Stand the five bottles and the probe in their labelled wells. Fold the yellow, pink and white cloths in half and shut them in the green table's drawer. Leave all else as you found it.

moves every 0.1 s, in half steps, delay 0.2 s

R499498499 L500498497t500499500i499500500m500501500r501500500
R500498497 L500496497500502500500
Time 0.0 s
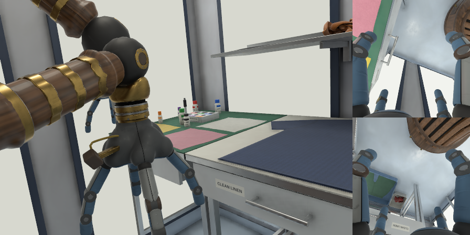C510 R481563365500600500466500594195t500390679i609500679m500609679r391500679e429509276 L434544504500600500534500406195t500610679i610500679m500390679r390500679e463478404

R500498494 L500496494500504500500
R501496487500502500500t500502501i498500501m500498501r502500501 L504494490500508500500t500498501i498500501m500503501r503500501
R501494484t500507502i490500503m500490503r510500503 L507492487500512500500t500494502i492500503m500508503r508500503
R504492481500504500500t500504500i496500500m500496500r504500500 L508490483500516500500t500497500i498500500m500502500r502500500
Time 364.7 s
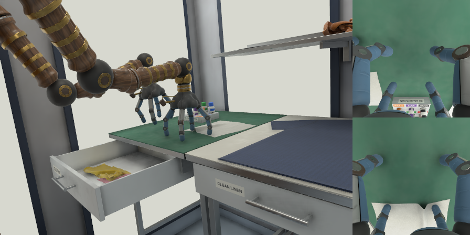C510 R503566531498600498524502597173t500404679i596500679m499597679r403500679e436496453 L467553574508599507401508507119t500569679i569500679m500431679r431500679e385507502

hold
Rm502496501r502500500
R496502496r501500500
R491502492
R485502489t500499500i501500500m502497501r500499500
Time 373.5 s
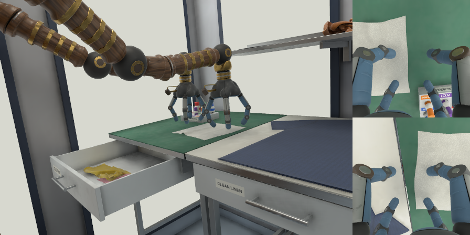C510 R548559521502600498517502598101t500440679i560500679m500560679r440500679e463492458 L506560573498600503401497516102t500561679i561500679m500440679r439500679e418487516

R499498499
hold
hold
hold
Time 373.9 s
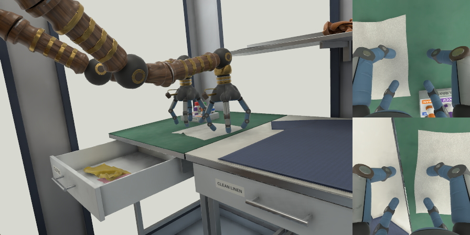C510 R547561521502600498517502599101t500440679i560500679m500560679r440500679e463494459 L506561573498600503401497516102t500561679i561500679m500440679r439500679e418490515

R499500499 L497500500
R499500499 L499500501
R497502500499500499500 L501502501
R499504501 L504504504
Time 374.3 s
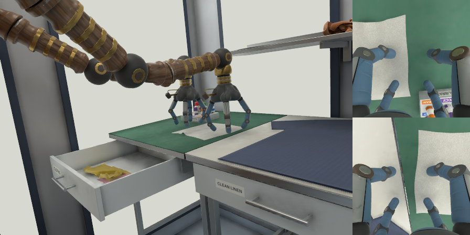C510 R547562521502600498517502599101t500440679i560500679m500560679r440500679e463494458 L506562574498600503401497516102t500561679i561500679m500440679r439500679e419489516

R499506501499500499500 L504506504500498500500
R500508500499500499500 L506504505
R500508500499500499500 L504506504
R500506500499500499500 L502506504
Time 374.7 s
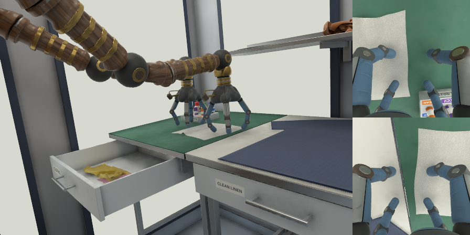C510 R548563522503600496517503598101t500440679i560500679m500560679r440500679e463494459 L508563575497600503401497515102t500561679i561500679m500440679r439500679e420486517

R499506499 L500506500
R499504499 L499506499
R499504499 L497504497
R499504499 L496502499
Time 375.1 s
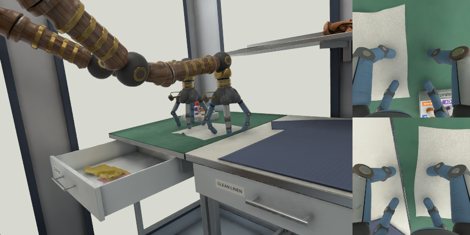C510 R548565522503600495517504598101t500440679i560500679m500560679r440500679e464493459 L509565576497600503401497515102t500561679i561500679m500440679r439500679e421484519

L496502499
R497502497 L496502499501500501500
hold
hold
